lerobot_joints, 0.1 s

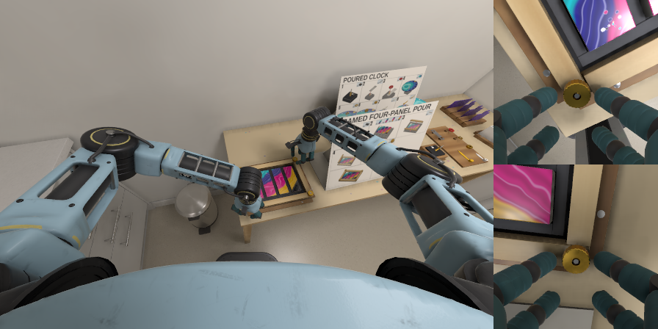R joints 59 34 -73 67 67 -79 12, 550 -236 42, -1 0 -100, 94 33 -1, 28, tips 19 -22 131, 19 22 131, -19 22 131, -19 -21 131. L joints 74 16 -110 108 -113 73 -8, 310 -4 44, 0 0 -100, -29 -96 0, 28, tips 18 22 131, 19 -22 131, -19 -22 131, -19 22 131. Torso joints 762. Base. Head 0 57. Camera 124 -1 648, 54 0 -84, 0 -100 0
{"right_j1.pos": 59.0, "right_j2.pos": 33.8, "right_j3.pos": -72.9, "right_j4.pos": 66.7, "right_j5.pos": 67.0, "right_j6.pos": -79.4, "right_j7.pos": 11.8, "right_grip.pos": 25, "right_thumb_x.pos": 18.7, "right_thumb_y.pos": -22.4, "right_thumb_z.pos": 131.1, "right_index_x.pos": 18.6, "right_index_y.pos": 22.0, "right_index_z.pos": 131.2, "right_middle_x.pos": -18.6, "right_middle_y.pos": 21.7, "right_middle_z.pos": 131.0, "right_ring_x.pos": -18.6, "right_ring_y.pos": -21.4, "right_ring_z.pos": 130.9, "left_j1.pos": 73.7, "left_j2.pos": 15.6, "left_j3.pos": -109.9, "left_j4.pos": 108.3, "left_j5.pos": -113.5, "left_j6.pos": 72.8, "left_j7.pos": -7.8, "left_grip.pos": 25, "left_thumb_x.pos": 18.5, "left_thumb_y.pos": 22.2, "left_thumb_z.pos": 131.2, "left_index_x.pos": 18.6, "left_index_y.pos": -22.2, "left_index_z.pos": 131.0, "left_middle_x.pos": -18.6, "left_middle_y.pos": -21.9, "left_middle_z.pos": 131.2, "left_ring_x.pos": -18.6, "left_ring_y.pos": 21.9, "left_ring_z.pos": 131.1, "t1.pos": 762.1, "forward.pos": 0.0, "left.pos": 0.0, "turn_left.pos": 0.0, "pan.pos": 0.1, "tilt.pos": 57.3}

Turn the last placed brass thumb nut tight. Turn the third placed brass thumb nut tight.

{"right_j1.pos": 62.2, "right_j2.pos": 31.8, "right_j3.pos": -77.0, "right_j4.pos": 63.5, "right_j5.pos": 69.7, "right_j6.pos": -78.0, "right_j7.pos": -24.8, "right_grip.pos": 25, "right_thumb_x.pos": 18.7, "right_thumb_y.pos": -22.5, "right_thumb_z.pos": 131.1, "right_index_x.pos": 18.6, "right_index_y.pos": 21.7, "right_index_z.pos": 131.1, "right_middle_x.pos": -18.6, "right_middle_y.pos": 22.0, "right_middle_z.pos": 131.1, "right_ring_x.pos": -18.6, "right_ring_y.pos": -21.6, "right_ring_z.pos": 130.8, "left_j1.pos": 68.9, "left_j2.pos": 15.0, "left_j3.pos": -105.2, "left_j4.pos": 106.9, "left_j5.pos": -116.1, "left_j6.pos": 77.1, "left_j7.pos": 26.7, "left_grip.pos": 25, "left_thumb_x.pos": 18.5, "left_thumb_y.pos": 22.1, "left_thumb_z.pos": 131.2, "left_index_x.pos": 18.6, "left_index_y.pos": -22.6, "left_index_z.pos": 130.9, "left_middle_x.pos": -18.6, "left_middle_y.pos": -21.7, "left_middle_z.pos": 131.3, "left_ring_x.pos": -18.6, "left_ring_y.pos": 22.3, "left_ring_z.pos": 131.2, "t1.pos": 760.4, "forward.pos": 0.0, "left.pos": 0.1, "turn_left.pos": 0.0, "pan.pos": 0.2, "tilt.pos": 57.3}
